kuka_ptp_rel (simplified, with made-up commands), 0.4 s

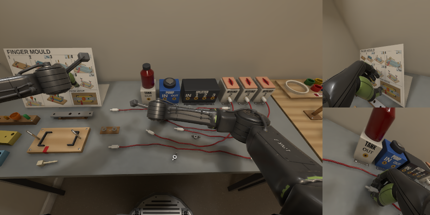R joints 62 13 -86 93 25 -91 100, 501 11 14, 3 7 -100, 94 -33 0, 8, tips 15 35 124, 26 57 125, 4 59 124, -12 56 122, -28 55 110. L joints 108 65 -114 120 32 -84 119, 535 365 219, 45 7 -89, -56 -75 -35, 25, tips 15 -27 124, 21 -66 125, 4 -67 125, -12 -67 121, -27 -69 109. Torso joints 459. Base. Head 0 50. Camera 99 2 574, 64 0 -77, 0 -100 0

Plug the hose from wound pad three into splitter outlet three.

R: PTP_REL {A1 1.44, A2 0.48, A3 1.61, A4 2.40, A5 1.48, A6 -2.62, A7 -0.74}
R: GRIP(0.0)
R: SET_middle({middle_x 0.3, middle_y -1.3, middle_z 0.3})
R: SET_little({little_x -0.1, little_y -1.2, little_z 0.0})
L: PTP_REL {A1 0.07, A2 0.11, A3 0.01, A4 0.25, A5 -0.03, A6 -0.15, A7 0.04}
L: GRIP(25.1)
